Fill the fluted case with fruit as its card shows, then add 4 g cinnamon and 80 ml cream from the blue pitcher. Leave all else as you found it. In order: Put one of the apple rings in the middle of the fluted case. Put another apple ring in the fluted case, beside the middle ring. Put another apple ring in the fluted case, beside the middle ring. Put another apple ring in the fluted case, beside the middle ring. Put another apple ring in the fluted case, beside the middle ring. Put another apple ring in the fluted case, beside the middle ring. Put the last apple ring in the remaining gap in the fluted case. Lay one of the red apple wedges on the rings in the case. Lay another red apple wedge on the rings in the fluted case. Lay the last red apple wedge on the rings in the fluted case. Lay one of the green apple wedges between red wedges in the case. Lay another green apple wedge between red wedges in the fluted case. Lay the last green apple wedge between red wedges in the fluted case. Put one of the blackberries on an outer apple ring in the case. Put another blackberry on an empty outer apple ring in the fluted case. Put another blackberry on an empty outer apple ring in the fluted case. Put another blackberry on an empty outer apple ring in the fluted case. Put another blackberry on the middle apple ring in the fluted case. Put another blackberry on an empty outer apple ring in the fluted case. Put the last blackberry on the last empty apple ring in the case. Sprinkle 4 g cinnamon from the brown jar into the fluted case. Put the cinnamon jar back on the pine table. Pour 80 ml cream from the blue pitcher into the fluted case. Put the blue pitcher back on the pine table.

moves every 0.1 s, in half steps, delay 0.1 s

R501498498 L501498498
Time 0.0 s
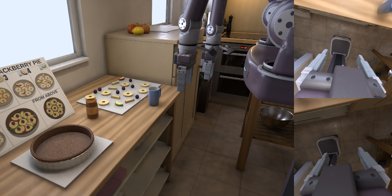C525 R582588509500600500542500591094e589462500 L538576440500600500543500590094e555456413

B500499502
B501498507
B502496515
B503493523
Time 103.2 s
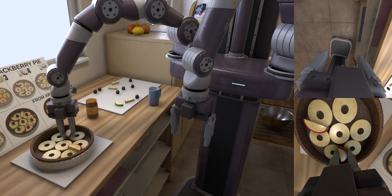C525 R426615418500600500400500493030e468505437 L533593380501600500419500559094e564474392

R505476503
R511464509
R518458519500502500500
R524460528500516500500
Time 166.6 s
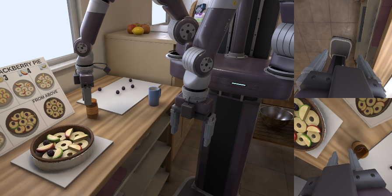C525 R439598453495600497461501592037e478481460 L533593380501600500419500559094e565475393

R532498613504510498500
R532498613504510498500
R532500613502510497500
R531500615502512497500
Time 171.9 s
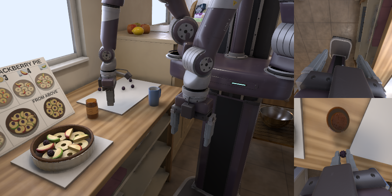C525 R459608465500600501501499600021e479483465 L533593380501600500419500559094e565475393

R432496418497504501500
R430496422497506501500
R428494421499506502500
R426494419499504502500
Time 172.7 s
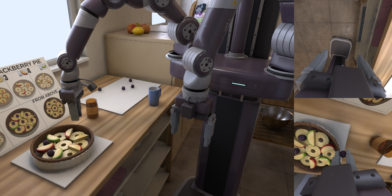C525 R428607429501600501508499600021e470498443 L533593380501600500419500559094e565475393

R460502442498504503500
R476502457499504502500
R487504472499504502500
R494502487
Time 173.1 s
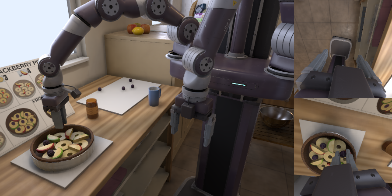C525 R420607417501600500510500599021e468505438 L533593380501600500419500559094e565475393

R499500494
hold
hold
hold
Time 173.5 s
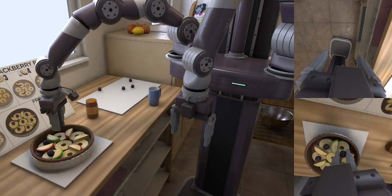C525 R419608416500600500511500599021e468505437 L533593380501600500419500559094e565475393

R501512498
R502526497
R504524498
R503512499500500500514
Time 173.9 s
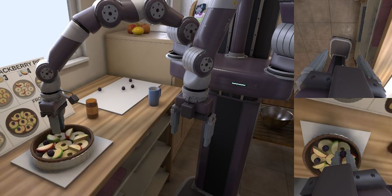C525 R419612416500600500511500599021e468509437 L533593380501600500419500559094e565475393

R502504501500500500508
R503496502
R504478505
R504460512
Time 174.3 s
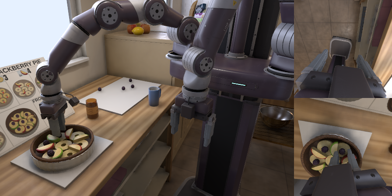C525 R419612416500600500511500599029e467509437 L533593380501600500419500559094e565475393

R506448538
R508446563
R510460586
R511478602501500498508
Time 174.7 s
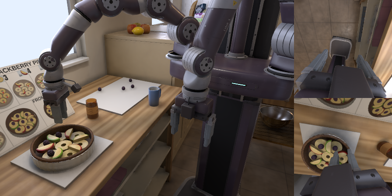C525 R420602428500600499511501599029e469497445 L533593380501600500419500559094e565475393

R512490607
R511496606
R514498605
R512498607
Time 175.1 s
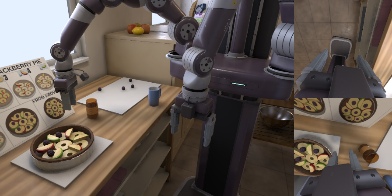C525 R422601450500600499511501599037e469492457 L533593380501600500419500559094e565475393

R514498608
R512498607
R512498607500498500500
R512498607
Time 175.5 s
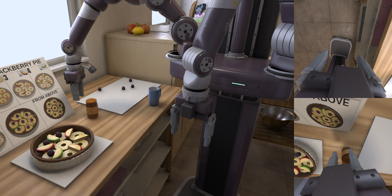C525 R424601470500600499511501599037e470490467 L533593380501600500419500559094e565475393

R512498607503500499500
R512498607503500499500
R512498607
R512498607
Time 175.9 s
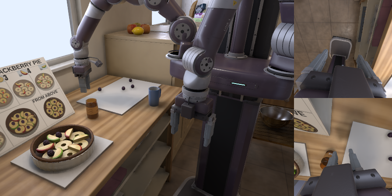C525 R426601495500600499510501599037e471491484 L533593380501600500419500559094e565475392

R512500607
R511502609
R512508607
R512516604
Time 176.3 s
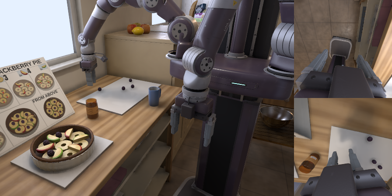C525 R428602518500600499510501600037e473495497 L533593380501600500419500559094e565475392

R513528600
R511536592
R510542574503498499500
R508538556
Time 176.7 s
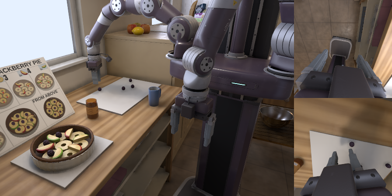C525 R430609537500600499509501600037e474506508 L533593381500600500419500559094e565475392

R504530537
R503520524
R504510512
hold
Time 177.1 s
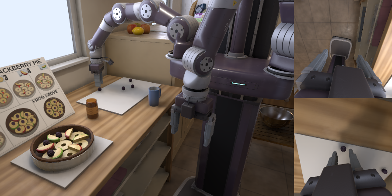C525 R431614543500600500509500600037e475512512 L533593381501600500419500559094e565475392

R502500501
hold
hold
hold
hold
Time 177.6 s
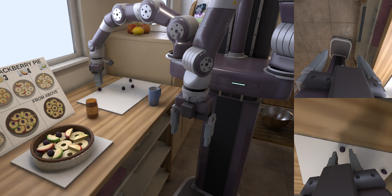C525 R431614543500600500509500600037e475513512 L533593381501600500419500559094e565475392

hold
R501498498
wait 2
R501496498
hold
R501500498
R503512499
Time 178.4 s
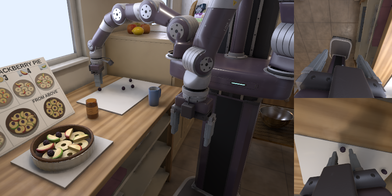C525 R430614542500600500509500600037e474513511 L533593381501600500419500559094e565475392

R503522499
R503524499
R503524499
R501516498
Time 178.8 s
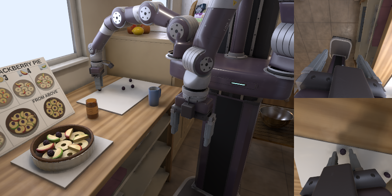C525 R430620543500600500509500600037e474517512 L533593381501600500419500559094e565475392

R501510498
hold
hold
R503498499500500500481
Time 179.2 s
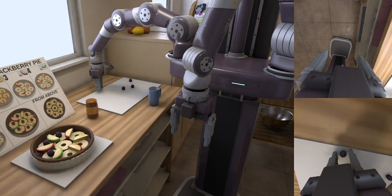C525 R430621542500600500509500600037e474519512 L533593381501600500419500559094e565475392

hold
hold
R503498499500500500495
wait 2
R503494499
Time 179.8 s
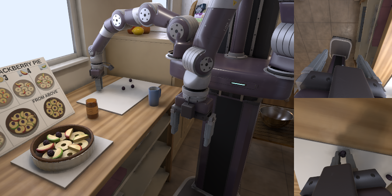C525 R430621542501600500509500600021e474519512 L533593381501600500419500559094e565475392

R503476499
R501456498
R502430494
R503412488
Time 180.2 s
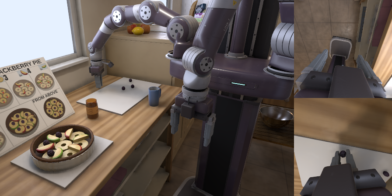C525 R430613542500600500509500600021e475511511 L533593381501600500419500559094e565475392

R504404469
R505412443498502499500
R504436418
R504460401
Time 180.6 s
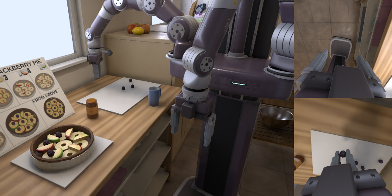C525 R431596531500600501510499599021e477494503 L533593381501600500419500559094e565475392

R505482392
R505494388
R505498388
R505498388
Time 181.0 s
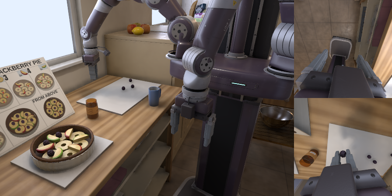C525 R432594509500600501510499599021e477486491 L533593380501600500419500559094e565475393

R505498388
R507498389
R507498389497500501500
R505500388
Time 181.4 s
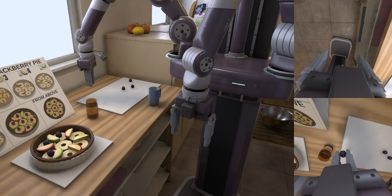C525 R433594485500600501510499599021e476482478 L533593380501600500419500559094e565475393

R505498388499502502500
R505498388
R508498387
R507498389
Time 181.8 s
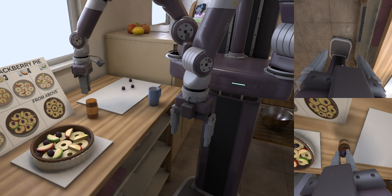C525 R433594462500600501511499599021e477481464 L533593380501600500419500559094e565475393

R507498389
R507498389
R506498386497502501500
R505500388
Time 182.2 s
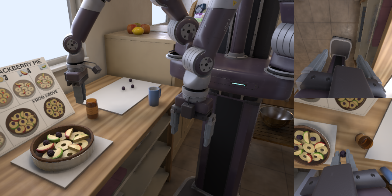C525 R434594439500600501512499599021e477483450 L533593380501600500419500559094e565475393

R505498388
R507500389
R507508389
R507518392
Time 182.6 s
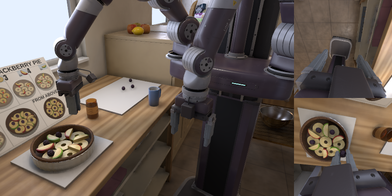C525 R435595416500600501512499599021e478487437 L533593380501600500419500559094e565475393

R507530396
R507538403
R506540422
R504540440496502502500
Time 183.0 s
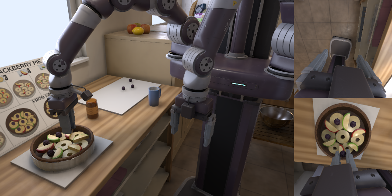C525 R436602396501600501512499599021e478498426 L533593380501600500419500559094e565475393

R505532460
R505520474499500502500
R502510487
hold
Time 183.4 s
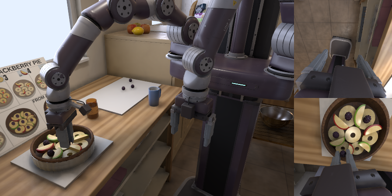C525 R436607390500600500513500599021e478504422 L533593380501600500419500559094e565475393

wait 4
R504498501
hold
hold
hold
R506516502
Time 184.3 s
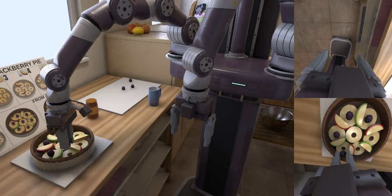C525 R436608390500600500512500599021e478504422 L533593380501600500419500559094e565475393

R511532502
R509528501
R503512499500500500515
R502502501500500500508
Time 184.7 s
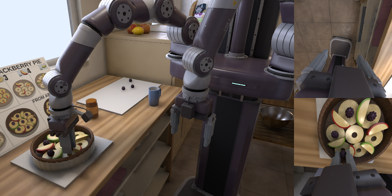C525 R437613390500600500512500599022e477508421 L533593380501600500419500559094e565475393

hold
hold
R504494501
R504478505
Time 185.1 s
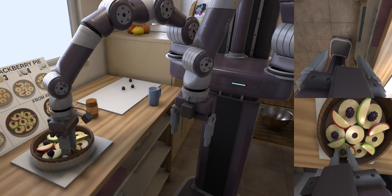C525 R437613390500600500512500599029e477508421 L533593380501600500419500559094e565475393

R506460513
R515448539
R523448566
R528460588
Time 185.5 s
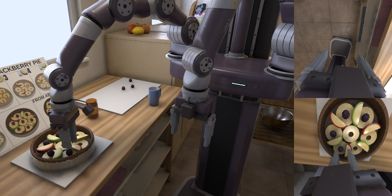C525 R438607394500600500512500599029e479500424 L533593380501600500419500559094e565475393

R532478603500498500508
R533492609501498498500
R533498609e496462553 Le502500501
R534500607
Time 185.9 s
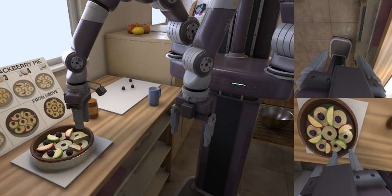C525 R445601417500600499512501599037e480486438 L533593381501600500419500559094e565475393

R535498610501498498500
R535500610
R535498610
R532498610
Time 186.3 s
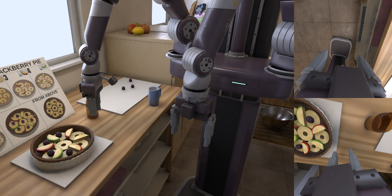C525 R452601440500600499511501599037e481480452 L533593380501600500419500559094e565475393

R528498613502498501500
R524500612
R522500611
R520498614
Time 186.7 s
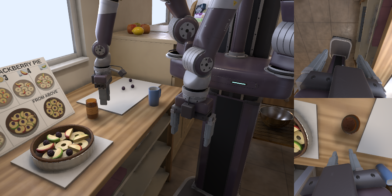C525 R457601464499600499510501600037e482478467 L533593380501600500419500559094e565475393

R517498615503498499500
R514498615
R512500614
R513500617503500499500
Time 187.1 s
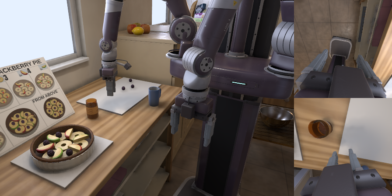C525 R460601487499600499509501600037e484478484 L533593380501600500419500559094e565475393

R514498615
R514498615503498499500
R514500615
R512506614
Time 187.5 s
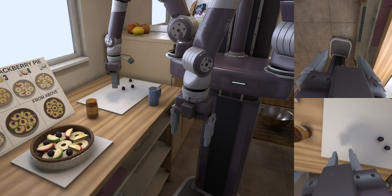C525 R462601511500600499508501600037e488480499 L533593381501600500419500559094e565475393

R514514613503500499500
R514526608
R514536598503498499500
R513540581
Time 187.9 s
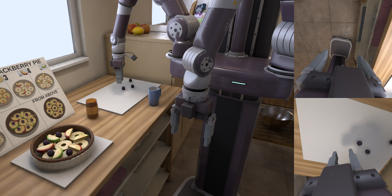C525 R464606534500600499507501600037e490489513 L533593381500600500419500559094e565475393

R511540563
R508532542503500499500
R507522526
R504510512
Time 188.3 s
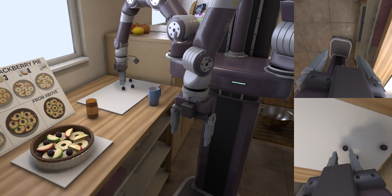C525 R466613545500600499506501600037e491497519 L533593381500600500419500559094e565475393

R503502507
hold
hold
hold
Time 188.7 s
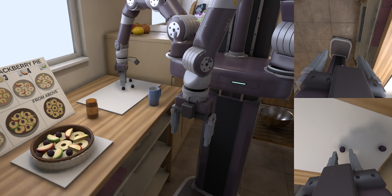C525 R466614547500600500506500600037e491497520 L533593381501600500419500559094e565475393

hold
R501498498
R499498497
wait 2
R501498498
hold
R501500498
R501512498
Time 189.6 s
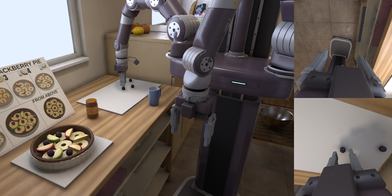C525 R466614547500600500506500600037e491498519 L533593381501600500419500559094e565475393

R501522498
R501526498
R501524498
R501516498
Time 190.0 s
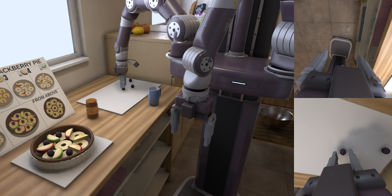C525 R466619546500600500506500600037e489502520 L533593381501600500419500559094e565475393

R501510498
hold
hold
R502498501500498500481
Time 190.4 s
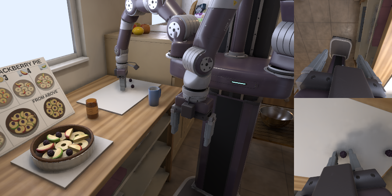C525 R466622546500600500506500600037e489503521 L533593381501600500419500559094e565475393

hold
hold
hold
R501494498
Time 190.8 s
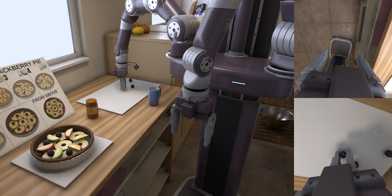C525 R466622547500600500505500600021e489504521 L533593381501600500419500559094e565475393

R502478494500500500495
R501458484
R499448458
R496448430500500500500
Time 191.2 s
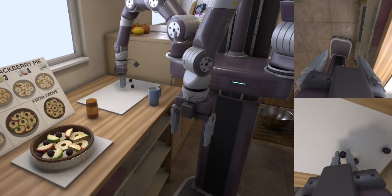C525 R466615543500600500506500600021e490496517 L533593381501600500419500559094e565475393

R496462406
R493478392
R492490386497498501500
R492494386
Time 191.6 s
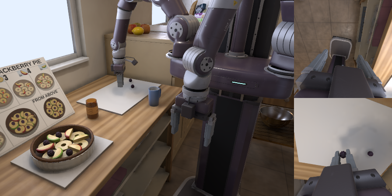C525 R464609522500600501505499600021e486487505 L533593380501600500419500559094e565475393

R496498384497498501500
R496498384
R493496385497498501500
R493496385
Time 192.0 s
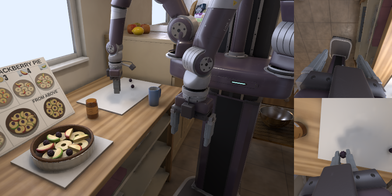C525 R463608498500600501504499600021e482484489 L533593381501600500419500559094e565475393

R490498385497498501500
R488498386
R482496387
R475496390
